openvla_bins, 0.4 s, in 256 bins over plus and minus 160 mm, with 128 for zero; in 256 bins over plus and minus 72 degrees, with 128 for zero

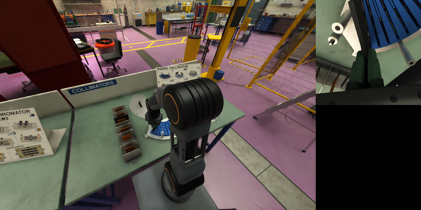R -24 128 688, 0 71 71, 92 28 -28, 4. Base. Camera 675, 0 -71 -71

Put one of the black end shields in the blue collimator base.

128 133 134 128 128 128 0 128 128 128
